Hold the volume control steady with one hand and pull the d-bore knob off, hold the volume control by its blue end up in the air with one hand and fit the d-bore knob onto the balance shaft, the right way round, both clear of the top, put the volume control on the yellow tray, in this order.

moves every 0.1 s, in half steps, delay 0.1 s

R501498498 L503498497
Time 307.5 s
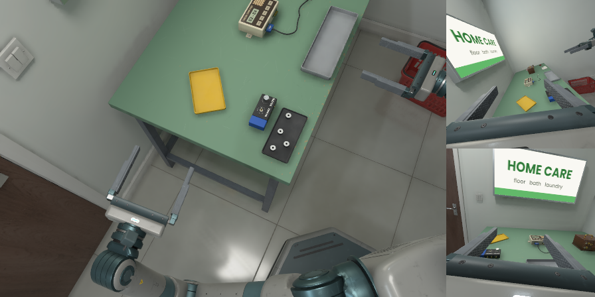C567 R593698401416507554554505584128e689761331 L452681320532507594592523467128e459754237

R498500499 L504500501
R496504499500496497496 L509504505
R486510498501492493500 L518514515497500500500
R474518499502488488493 L529526527494500500492
R460528501501482483500 L542540543489500501500
R445538501501476477492 L555552556486502501495
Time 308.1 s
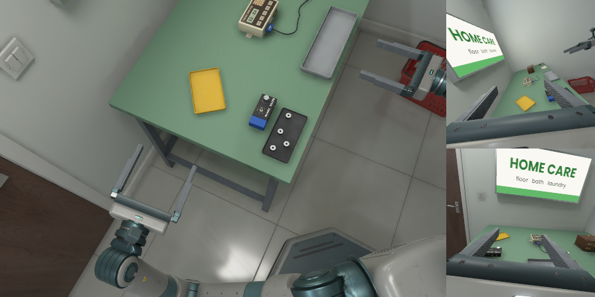C567 R591700401414510551551503586117e689760333 L454684322532508594592522467120e460755237

R432544503502470473500 L564564570483502501500
R425552502503466469493 L572574579482502500495
R419556503503464466500 L577580583482500500500
R418558501503462466493 L581582584482500500495e527524530
R416558500501462464500 L583584585479500500500e525522539
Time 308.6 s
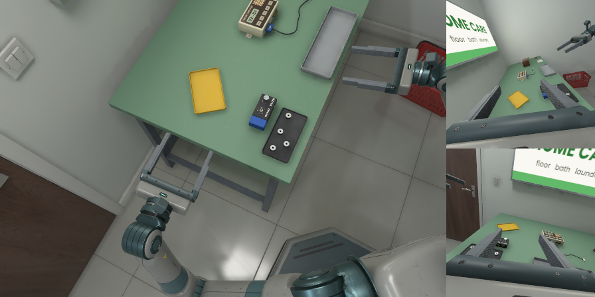C567 R578709402409525534533494594102e686752343 L466697336533519592591518464110e464758239

R418558501501462464492 L583584585479502500494e525522545
R418558501501462464500 L581584587479502500500e526518550
R421558501502462463493 L581584587480502502495e529518556
R421558501504462464500 L583584585480500502500
R422558502504464464492 L583582585480500502495
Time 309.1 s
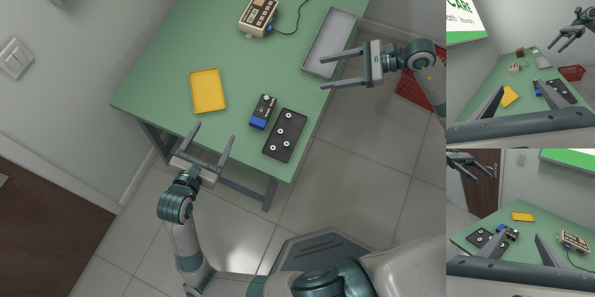C567 R560721402412547510505488599080e674741356 L482714354534532588591513460094e469763248

R424558504504464464500 L583582585479500500500
R424556504504464464493 L583582588479502500495
R424556504502462463500 L581584587479502500500e548518580
R425556505502464463492 L581584587479502500494
R425554505503464466500 L581582587480500499500
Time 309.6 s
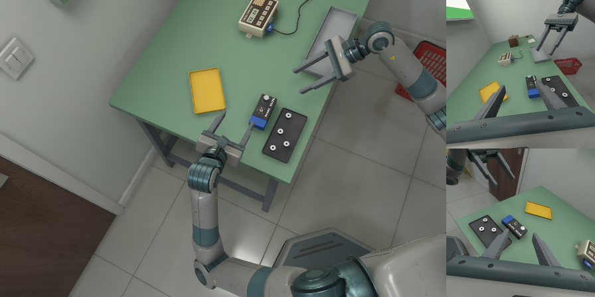C567 R544733404427567490476489596065e655729367 L498731371534544583591508458084e476766261

R428552505503464466493 L581580584480500502495
R434548504504466467500 L576574577483500501500
R442542504504470470500 L567566569483500501500
R455534504505476475500 L555554556486500501500
R465526504503482481500 L545542546489500501500
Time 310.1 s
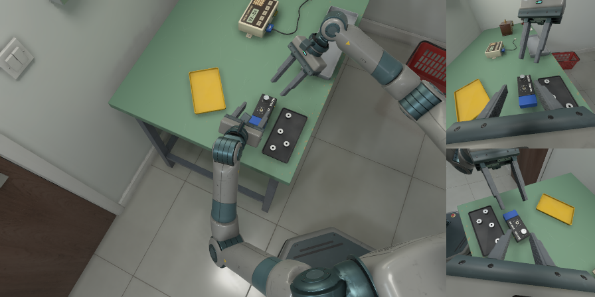C567 R530744405449582474451496587050e628712370 L513747388535555576590502457073e487768275

R477518502503488487500 L532530530
hold
hold
L504500501
hold
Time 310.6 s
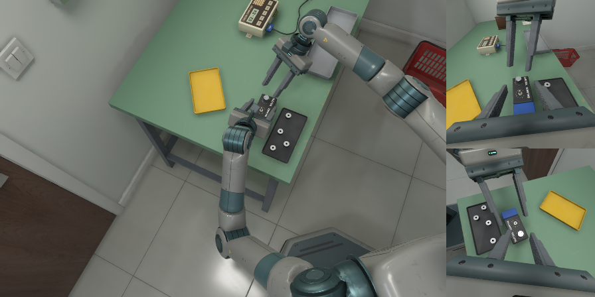C567 R525748406459586471443500582050e615704369 L519753394534559573590500457073e491768280

hold
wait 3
R507496495 L503494497
hold
hold
hold
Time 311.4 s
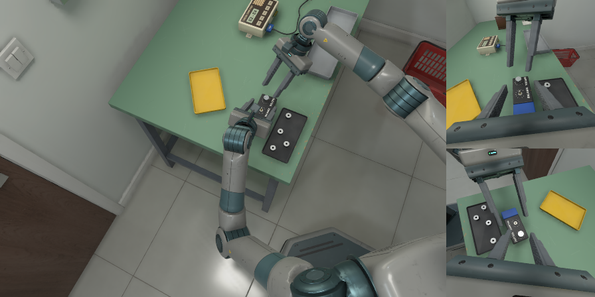C567 R525748406459587472444500583050e616704369 L519753394534559573590500457073e491768280

hold
R501498496500504500500 L506504502e510502506
R500500497500508500500 L508510506e513504506
R498502496500518500500 L511524515498500499500e519506505
R498506496500528500500 L513536522e523508504
R495508496500540500500 L515548526
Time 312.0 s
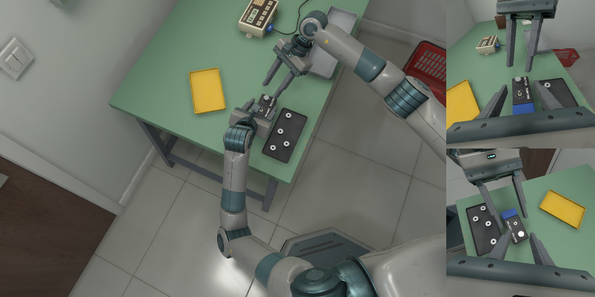C567 R525748405458587473447500585050e617706369 L520754395535559573590500457073e492769280

R495510496500546500500e532550496 L517554527500498500500
R494510495499550502500 L515550523
R494510495499550502500 L509542518
R494510495500550503500 L507528511
R494510495502546501500 L505516504
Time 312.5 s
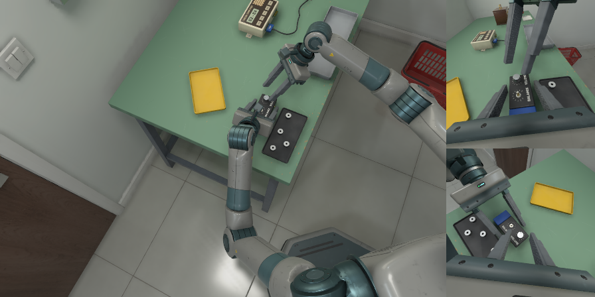C567 R523751405452587487475500597050e624715368 L522764400534559573591500458073e497771280

R497508497500538500500 L504508501
R498506496500530500500
hold
hold
hold
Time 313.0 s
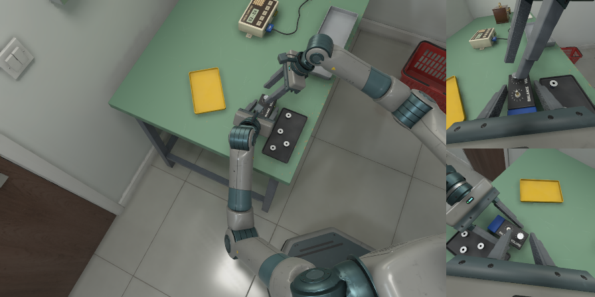C567 R522753404450587500500500600050e628721367 L522767401534559573591500458073e498772279

R501498498500502500500
hold
L501496498500500500460
L501496498500500500460
L501496498500500500460
L501498498500500500490
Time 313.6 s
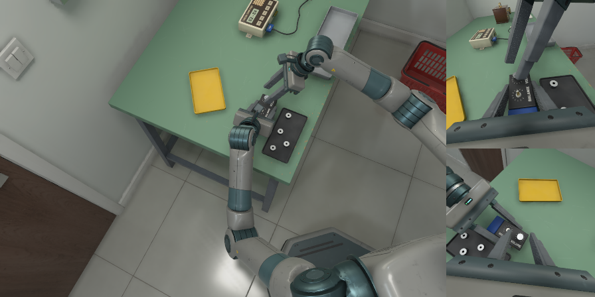C567 R522753404450587501502500600050e628721367 L522767401534559573591500458059e498772279

L501498498500500500490
L501498498500500500490
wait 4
R503502500
R503508500500500500485
R504520498 L501500498
R504528498500500500488 L501502498
R504532498
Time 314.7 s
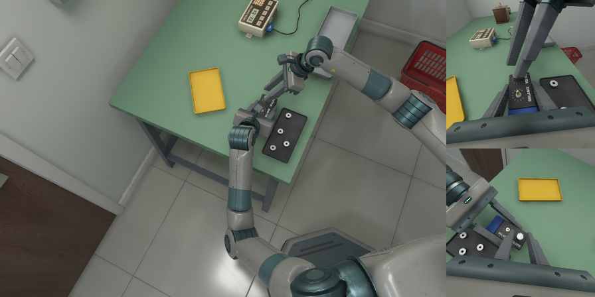C567 R522754405450587501502500600035e628721367 L522767401535559573591499458060e498772279

R503530500 L501504498
R501522498
R501514498 L501506498
hold
L501506498499500502500
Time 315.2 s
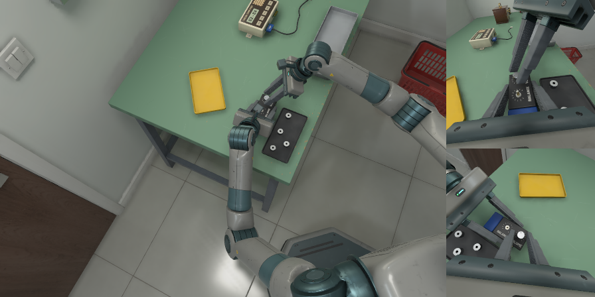C567 R522760404450587501502500600034e628724366 L522767401535559573591499458060e498772279

hold
R503500500502500501466
hold
R501498498
hold
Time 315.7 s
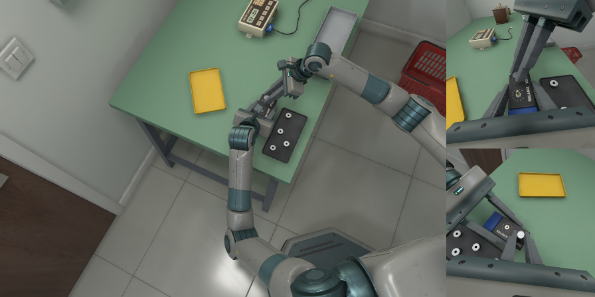C567 R522760405450587501502500600020e629725366 L522767401535558573591500458060e498772279

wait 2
R501496498
R501494498
R501490498
R501484498
R501476498499500502500
R501468498
R503458497
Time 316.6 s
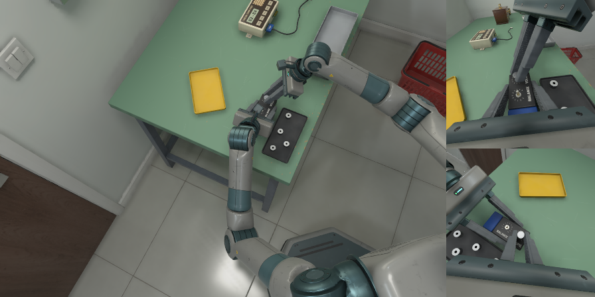C567 R522760405451587501502500600019e629724366 L522767401535558574591500458060e498772279

R503452497
R504464498e492486504
R503472500
hold
hold
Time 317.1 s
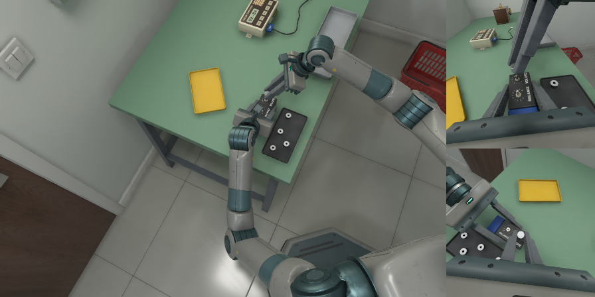C567 R522752405449586501502500600019e628721367 L522767401534558574591500458060e498772279

hold
hold
R501496498500504500500 L504504498
R501496498500510500500 L504502498499500502513
R501496498500518500500
R501496498500528500500 L503494497
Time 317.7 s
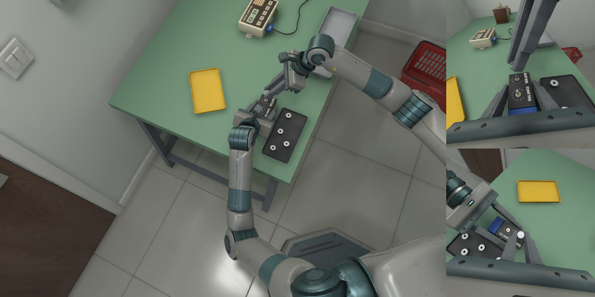C567 R522751405450586502504500600019e628721367 L522768401534559573591500458073e498772279

R501492498500538500500 L501490493
R501492498501544498500 L496492489503500500500
R501490498501548498500 L491494477508500496500
R501490498502548501500 L484496463512500495500
R501490498502550501500 L478498448518500491500
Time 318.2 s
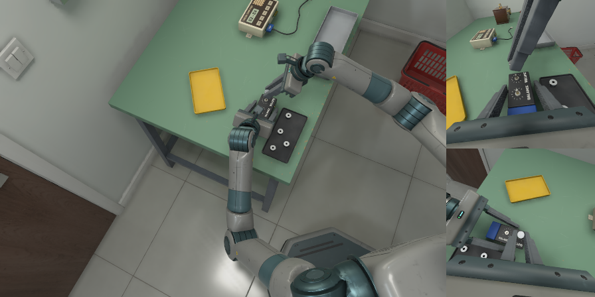C567 R522750405452587514528500596019e628723366 L522767400534558574591500458073e497772277

R501492498502548501500 L472498437521500491500
R503494497500542500500e475510489 L472498437519500490500e496524408
R501494498500532500500 L475498445518500491500
R504496498501522498500 L482498462514500493500
R503496500 L489498475
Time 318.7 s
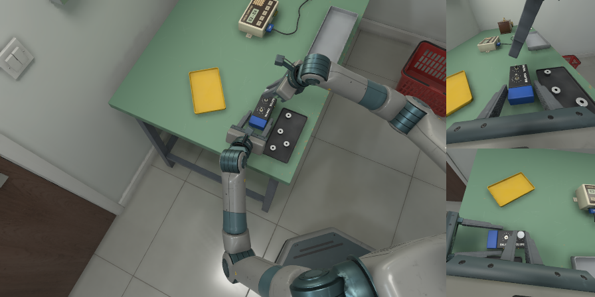C567 R522749405459587529557500582019e625725364 L516767388538545581591500458073e496778258

L496498486
R501498498500502500500
hold
hold
L503498500502500501460
